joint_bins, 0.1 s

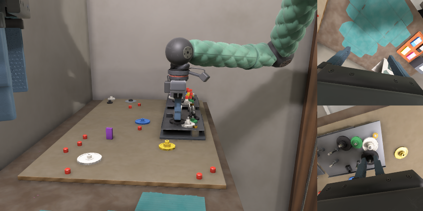R joints -42 41 24 135 46 -96 40, 329 -513 881, 0 0 -100, 42 91 0, 21. L joints 79 27 -85 102 80 -92 74, 739 -13 1093, 0 0 -100, 0 100 0, 110. Torso joints 835. Base. Camera 693 297 1153, -33 -91 -26, -94 34 0

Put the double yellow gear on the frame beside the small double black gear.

127 128 129 129 129 127 128 49 128 128 128 128 128 128 128 255 128 128 128 128
